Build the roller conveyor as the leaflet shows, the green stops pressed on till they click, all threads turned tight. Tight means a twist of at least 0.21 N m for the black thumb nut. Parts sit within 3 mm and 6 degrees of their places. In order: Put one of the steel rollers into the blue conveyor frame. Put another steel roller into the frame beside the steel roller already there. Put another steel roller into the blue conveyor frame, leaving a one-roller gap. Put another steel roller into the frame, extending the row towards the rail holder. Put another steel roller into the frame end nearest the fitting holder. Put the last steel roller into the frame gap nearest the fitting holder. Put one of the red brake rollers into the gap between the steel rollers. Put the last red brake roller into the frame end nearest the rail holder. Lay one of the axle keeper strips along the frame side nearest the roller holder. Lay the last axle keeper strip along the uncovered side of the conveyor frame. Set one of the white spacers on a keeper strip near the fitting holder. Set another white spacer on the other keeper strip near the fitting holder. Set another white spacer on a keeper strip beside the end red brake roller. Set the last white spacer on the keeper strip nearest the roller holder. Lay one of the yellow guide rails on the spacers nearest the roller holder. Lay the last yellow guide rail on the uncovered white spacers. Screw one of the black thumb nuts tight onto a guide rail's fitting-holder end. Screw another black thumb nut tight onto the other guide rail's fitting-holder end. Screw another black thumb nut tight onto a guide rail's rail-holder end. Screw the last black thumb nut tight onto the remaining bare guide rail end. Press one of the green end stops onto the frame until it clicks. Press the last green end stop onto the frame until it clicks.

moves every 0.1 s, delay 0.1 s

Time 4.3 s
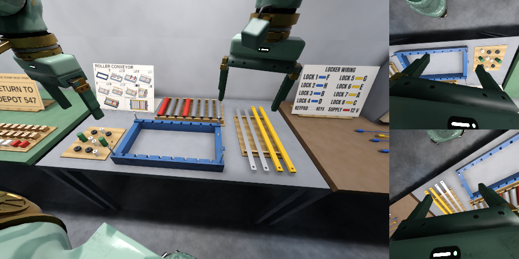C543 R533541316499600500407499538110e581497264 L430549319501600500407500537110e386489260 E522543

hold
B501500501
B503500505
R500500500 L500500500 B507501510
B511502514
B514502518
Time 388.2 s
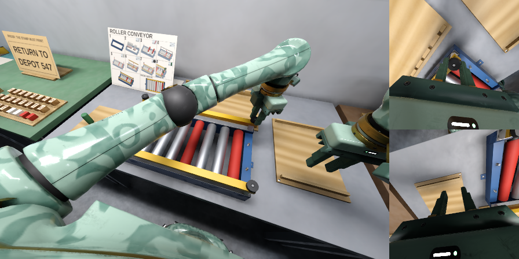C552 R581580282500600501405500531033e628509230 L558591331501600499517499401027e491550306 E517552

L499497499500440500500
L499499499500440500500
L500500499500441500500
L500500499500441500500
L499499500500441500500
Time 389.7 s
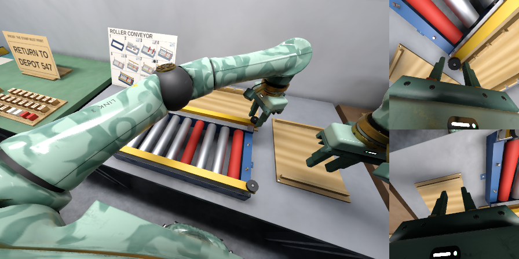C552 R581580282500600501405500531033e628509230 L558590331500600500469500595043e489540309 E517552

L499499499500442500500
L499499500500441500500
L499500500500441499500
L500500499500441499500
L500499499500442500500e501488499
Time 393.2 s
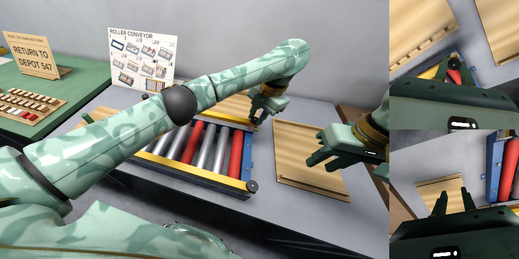C552 R581581282500600501405500531033e628509230 L558591331501600500547499412029e491550306 E517552

hold
L500497499500506500500
L500497499500512500500
L500497499500514500500
L500497499500515500500
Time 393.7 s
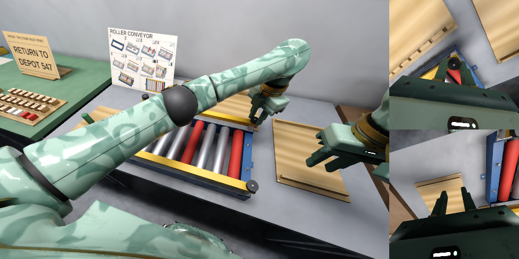C552 R581581282500600501405500531033e628509230 L558591331500600500539499408029e491550306 E517552

L500497499500515500500
L500497499500514500500
L500497499500509500500
hold
hold
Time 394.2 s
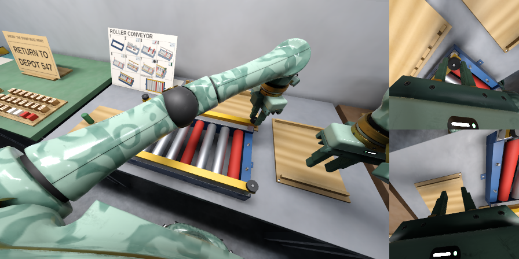C552 R581581282500600501405500531033e628509230 L558591331500600499516499401029e492550305 E517552

L499497499500508500500
L499497499500515500500
L500498499500516500500
L500498499500515500500
L500498499500510500500
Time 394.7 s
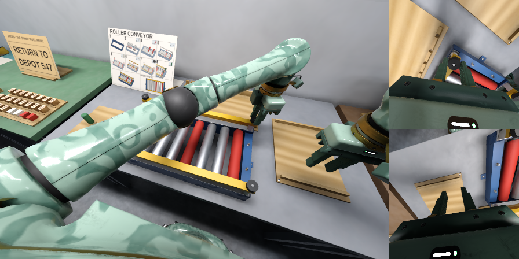C552 R581581282500600501405500531033e628509230 L558591331500600499496499400028e492550305 E517552

hold
hold
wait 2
L499498499
L499497498
hold
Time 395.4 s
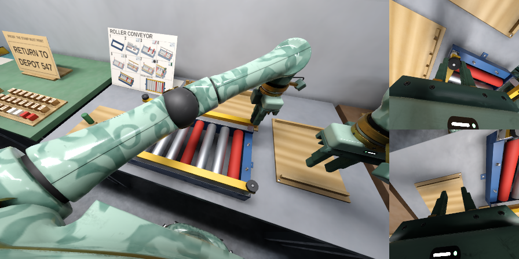C552 R581581282500600501405500531033e628509230 L558591331500600499490499400027e492550305 E517552

hold
hold
L499499499500500500500
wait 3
L499499499500500500500
hold
hold
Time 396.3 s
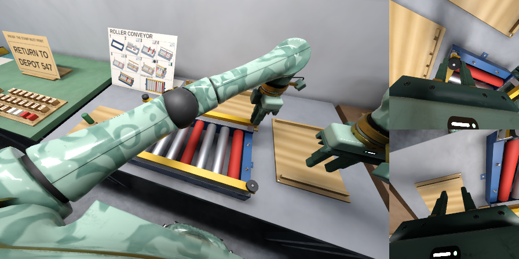C552 R581581282500600501405500531033e628509230 L558591331501600500490500401027e492551305 E517552

hold
L499498499500476500516
L499497498500453500500
L499497498500444500500
L499499499500444500500
L500500500500444500500
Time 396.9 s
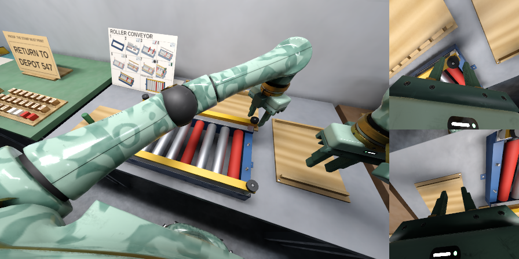C552 R581581282500600501405500531033e628509230 L558590331500600500553500415043e491550306 E517552

L500500500500445500500
L499499500500445500500
L499499499500445499500
L500499499500445499500
L500500500499445500500
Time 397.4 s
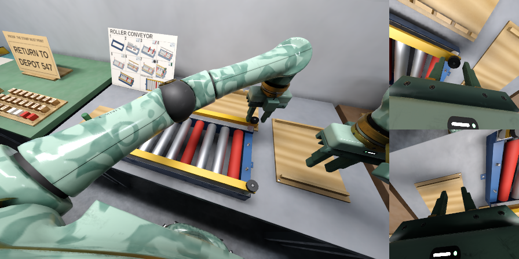C552 R581581282500600501405500531033e628509230 L558590331501600500599499513043e490547307 E517552

L499500500499445500500
L499499499500453500460
L499499499500493500460
L499499499500536501472
L499499499500555501500
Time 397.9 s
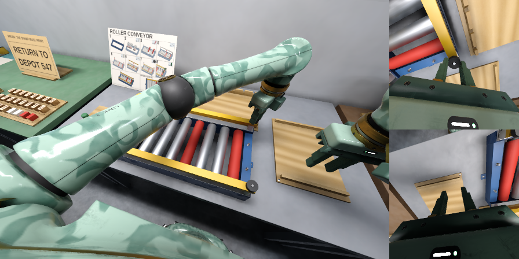C552 R581581282500600501405500531033e628509230 L558590331500600500589500546027e490546307 E517552

L500499499500480499500
L500499499500456499500
hold
hold
hold
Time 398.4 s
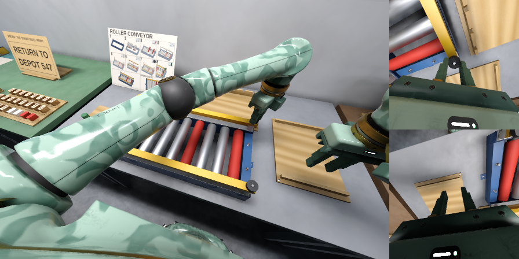C552 R581581282500600501405500531033e628509230 L558590331501600500579500561027e490546308 E517552

L499499500500506500500
L499499500500512500500
L499499500500515500500
L499499500500516500500
L499499499500515500500
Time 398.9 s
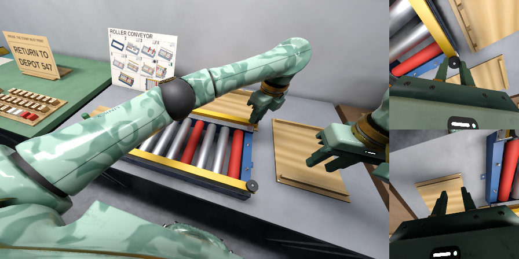C552 R581581282500600501405500531033e628509230 L558590331501600499589500545027e490546307 E517552

L499499499500514500500
L499499499500510500500
hold
hold
L500499499500502500516
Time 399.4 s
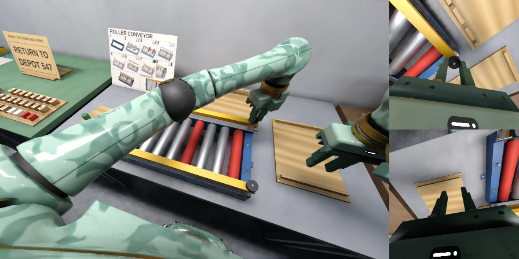C552 R581581282500600501405500531033e628509230 L558590331501600499594499534027e490547307 E517552

hold
hold
hold
L499498500
L499493500
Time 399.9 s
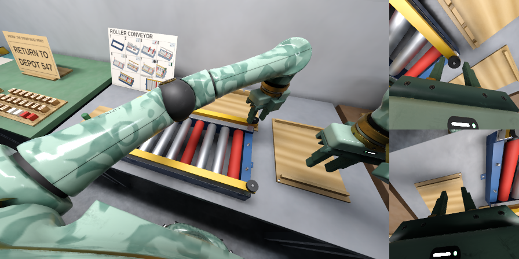C552 R581581282500600501405500531033e628509230 L558590331501600499595499532043e490547307 E517552

L497487500500499500500
L485483500500495500500
L469482502500490500496
L453489503500486500500
L442497503500483500500
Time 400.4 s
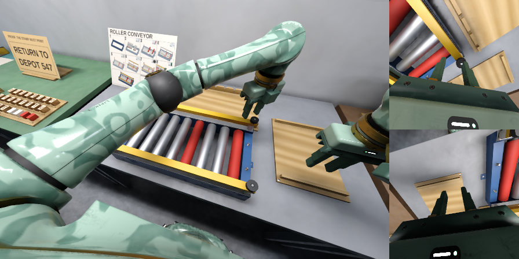C552 R581581282500600501405500531033e628509230 L546583332501600500590499544039e477545316 E517552

L437503503499481501500
L438505503499480501500
L439506503499481501500
L438506503498481501500
L438505502498481501500
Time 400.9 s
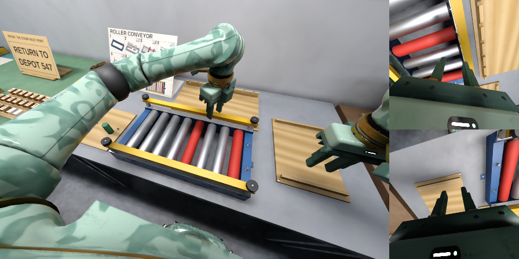C552 R581581282500600501405500531033e628509230 L513585334501600501568498573039e442545324 E517552

L438505503499481501500
L437506503499481501500
L438506503499481501500e443503484
L438506503499481500500
L438506503499481500500
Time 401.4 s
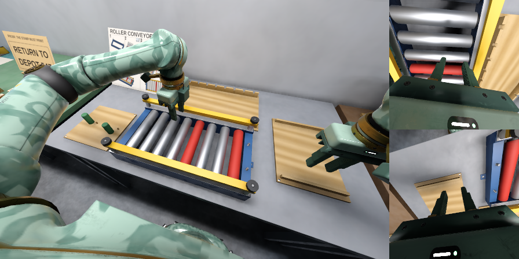C552 R581580282500600501405500531033e628509230 L479588336501600501539499592039e410545316 E517552

L439505503499481501500
L438505503500481501500
L438505503500481501500
L438505503499481501500
L439506503499481500500
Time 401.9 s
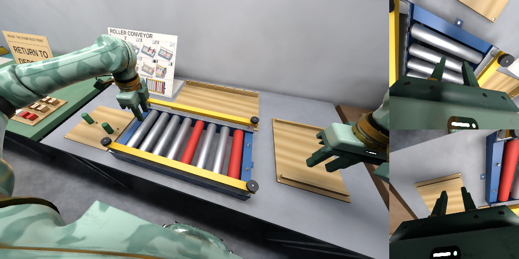C552 R581580282500600501405500531033e628509230 L446591338500600500504500600039e385543299 E517552

L440506504500481500500
L440505503500482501500
L441505503500482501500
L449506503500484501500
L460507502500487500500
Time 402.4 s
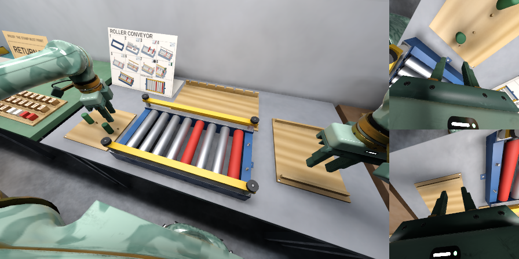C552 R581580282500600501405500531033e628509230 L417594340500600500472500596039e374540283 E517552

L475509501500492500500
L489510500
L497507500
hold
hold
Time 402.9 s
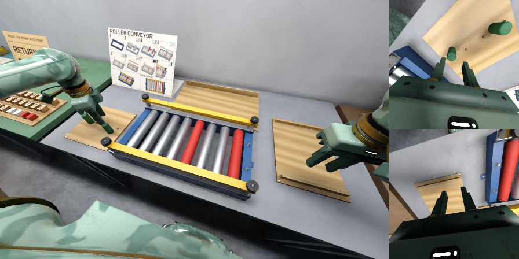C552 R581580282500600501405500531033e628509230 L407598341500600500463500593039e371538278 E517552

hold
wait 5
L501501500
hold
hold
hold
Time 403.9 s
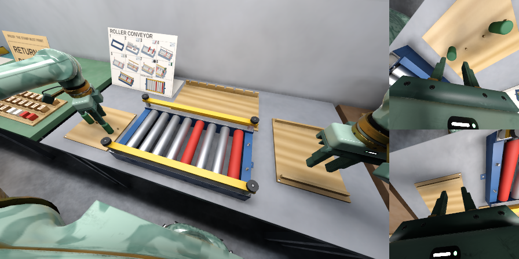C552 R581580282500600501405500531033e628509230 L407599341500600500464500593039e371539278 E517552

L500502497500499500500
L499506494500498500500
L499514494
L499520495
L500521497
L500518499
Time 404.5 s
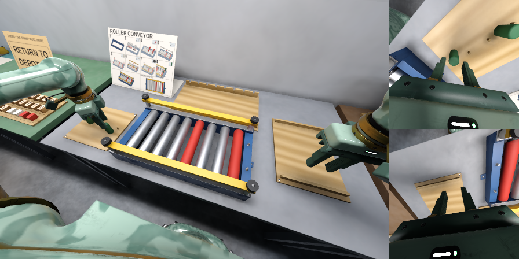C552 R581580282500600501405500531033e628509230 L407606339500600500462500592039e371539277 E517552

L500513500
L499509500
L500504499
hold
hold
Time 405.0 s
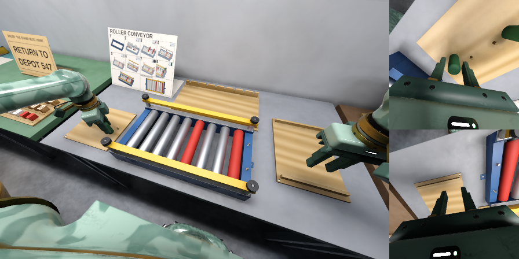C552 R581580282500600501405500531033e628509230 L407611339500600500462500592039e371540278 E517552

hold
L500499500500499500461
hold
L500500500
hold
L500496500
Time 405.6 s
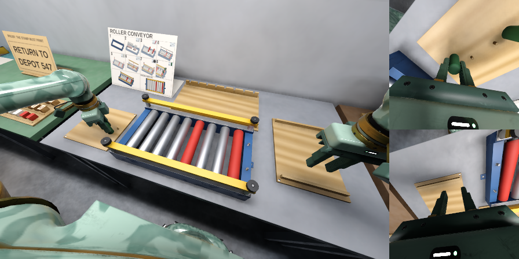C552 R581580282500600501405500531033e628509230 L407611339500600500461500592025e371540278 E517552

L500490500
L501479499
L503466499
L506457499
L508451498
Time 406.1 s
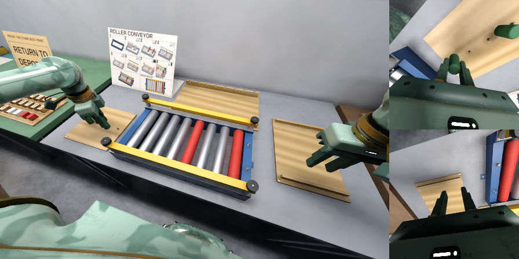C552 R581580282500600501405500531033e628509230 L408600339500600501461500592025e371538277 E517552

L516452497
L527459495
L538470494500500501500
L547484492
L552494491e518502530
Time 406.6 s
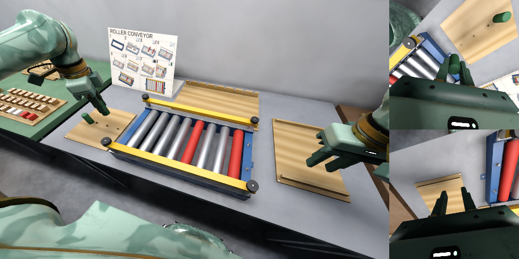C552 R581580282500600501405500531033e628509230 L425578336499600501461499592025e375539286 E517552

L552498491
L553499491
L552500491
L553500491
L553499491
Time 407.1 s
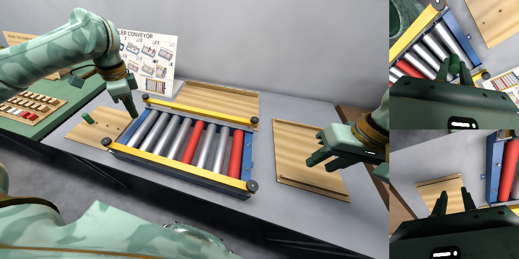C552 R581581282500600501405500531033e628509230 L454578331499600500461499592025e390539303 E517552

L552499491
L553500491
L553500491
L553500491
L553499491e547500519
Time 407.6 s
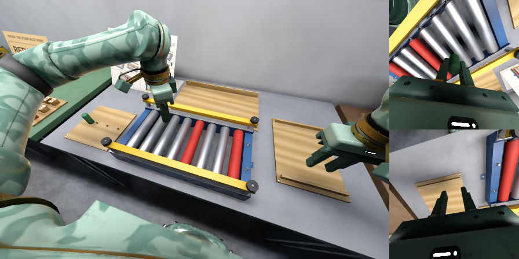C552 R581581282500600501405500531033e628509230 L483579326499600500461500592025e413537318 E517552

L553499491e550501516
L552500492e550500512
L552500492
L553499492
L553500491
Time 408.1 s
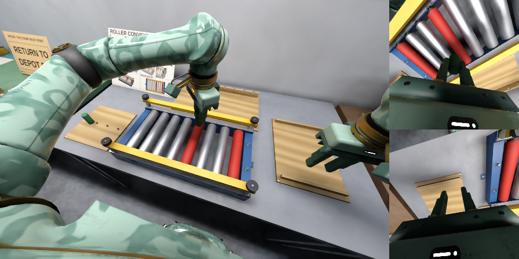C552 R581581282500600501405500531033e628509230 L512579322499600500461500592025e441536324 E517552

L553500491e551502497
L553499492e551503493
L552500492e550501490
L552500492e550501486
L547503493
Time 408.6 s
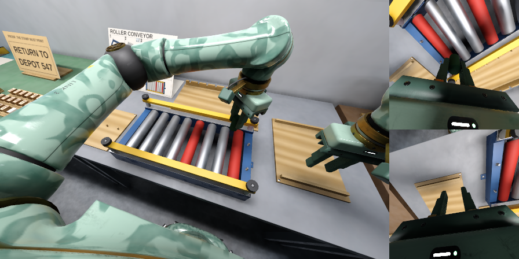C552 R581580282500600501405500531033e628509230 L540579317498600499461500592025e470535319 E517552

L536508494
L524513496
L514516499
L507516500
L502514500
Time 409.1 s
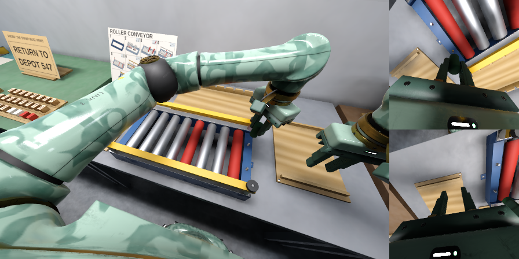C552 R581580282500600501405500531033e628509230 L553586315499600500461500592025e481540314 E517552

L500510500
L500505500
hold
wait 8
L499499499
hold
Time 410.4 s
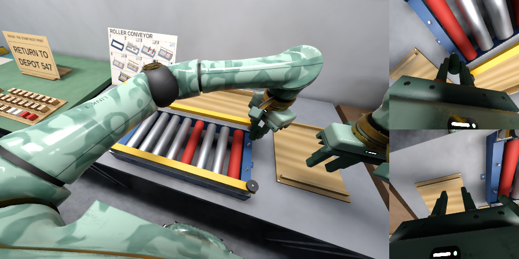C552 R581580282500600501405500531033e628509230 L553589315499600500461500592025e481542314 E517552

hold
hold
L500501500
L500503500
L500504499
L500505499
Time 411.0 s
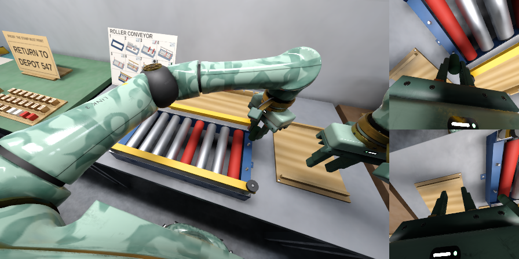C552 R581580282500600501405500531033e628509230 L553590315499600500461500592025e481543314 E517552

L500505499
L499505499
L499505498
L500505499
L500504499
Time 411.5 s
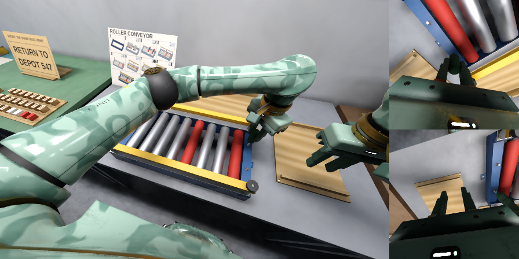C552 R581580282500600501405500531033e628509230 L553593314499600500461500592025e481545314 E517552

L500504499
L500504499
L500505500
L500505500
L500505499
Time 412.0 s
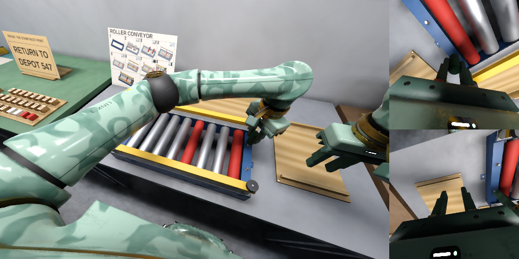C552 R581580282500600501405500531033e628509230 L553596314499600500461500592025e481547313 E517552

L500504499
L499504499
L499505500
L500505500
L500504500
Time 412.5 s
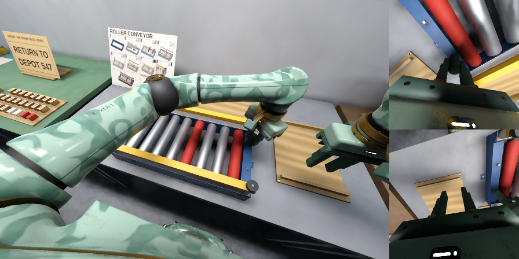C552 R581580282500600501405500531033e628509230 L553599314499600500461500592025e481548313 E517552

L500505499
L499505499
L499505500
L500504500
L500507500
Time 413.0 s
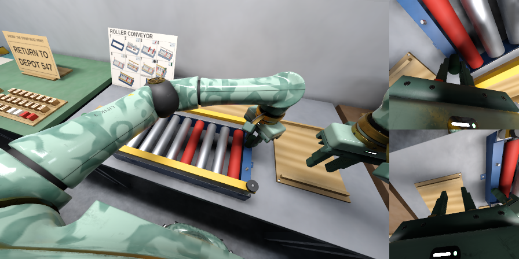C552 R581580282500600501405500531033e628509230 L553601314500600500461500592025e481550313 E517552

L500509500
L499511500
L499513499
L500500500500500500500
hold
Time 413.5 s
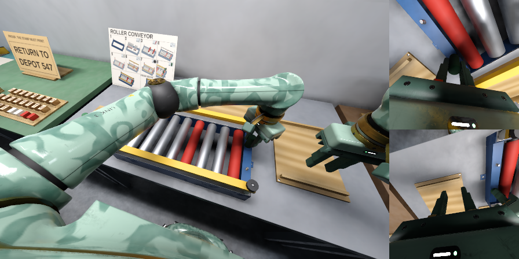C552 R581581282500600501405500531033e628509230 L553601314500600500461500592025e481550313 E517552

hold
hold
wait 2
L500498499
L500496499
hold
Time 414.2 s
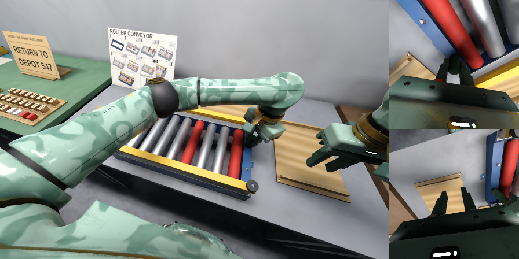C552 R581580282500600501405500531033e628509230 L553601314500600500461500592025e481550313 E517552

hold
hold
hold
hold
L500499499
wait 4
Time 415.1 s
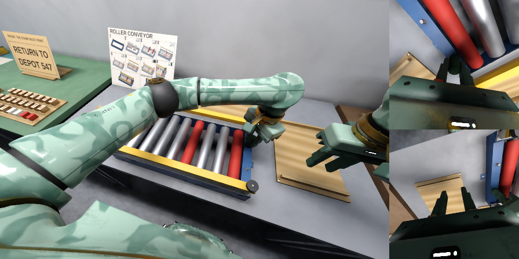C552 R581580282500600501405500531033e628509230 L553601314500600500461500592025e481550313 E517552

hold
hold
hold
L500499499500500500514
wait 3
L499498500
L499492500
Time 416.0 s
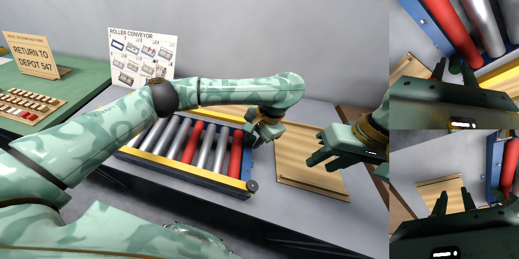C552 R581580282500600501405500531033e628509230 L553601314500600500461500592039e481550313 E517552

L499482500
L500470499
L495464500
L476471504
L456482510
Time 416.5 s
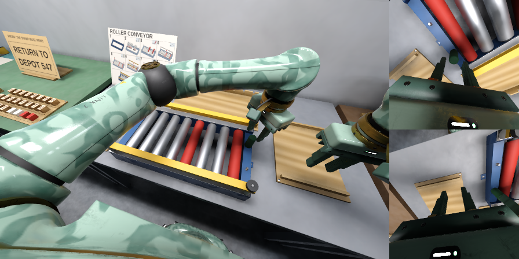C552 R581580282500600501405500531033e628509230 L549586315500600500461500592039e476540317 E517552

L445493513
L441500513500500501500e445504516
L440503512
L439504513
L440504512
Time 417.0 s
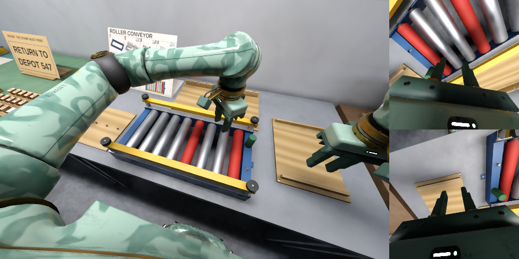C552 R581580282500600501405500531033e628509229 L518585322501600501461499592039e446540324 E517552

L440504512e443506496
L440504512e444508491
L441504512e445506487
L439504513499501501500e445505483
L440503513e448504479
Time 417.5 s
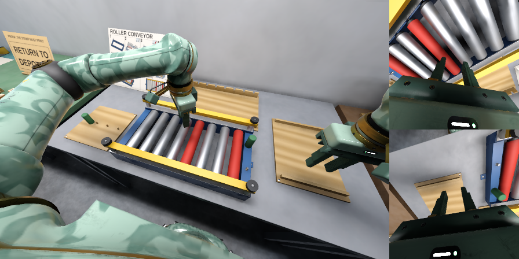C552 R581581282500600501405500531033e628509230 L486587329501600501462500592039e415544319 E517552

L441503513e452504476
L440504512
L439504513
L440503513
L440503513
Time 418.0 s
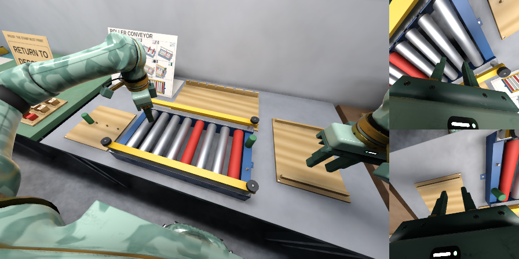C552 R581580282500600501405500531033e628509230 L457589336500600500462500593039e394545307 E517552

L441503512
L441503512
L441503513
L441503513
L441503513
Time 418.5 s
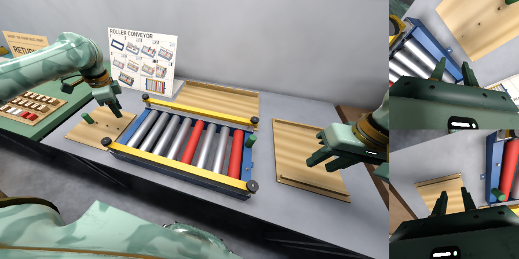C552 R581580282500600501405500531033e628509230 L421591344500600500462500593039e376541287 E517552

L441503512
L441503512
L441503513
L444503513
L452504511
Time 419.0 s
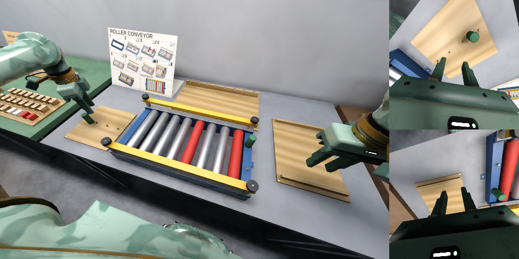C552 R581580282500600501405500531033e628509230 L389593351500600500462500593039e372539280 E517552

L462506508
L478509505
L491510502
L499506501
L500502500
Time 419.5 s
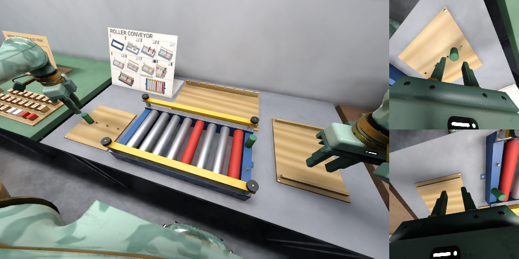C552 R581580282500600501405500531033e628509230 L378597354500600500462500593039e373540281 E517552

hold
hold
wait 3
L500504499
L500509499
L500517499499500500500
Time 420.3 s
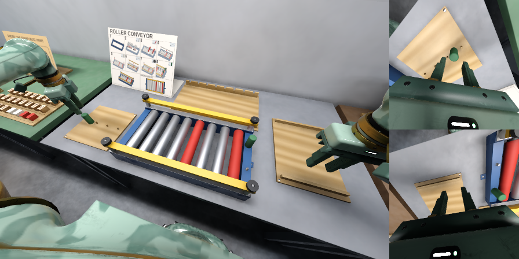C552 R581580282500600501405500531033e628509230 L378598354499600501462499593039e373540281 E517552

L500522500499500499500
L500523500
L500520500
L500514499
L500509499
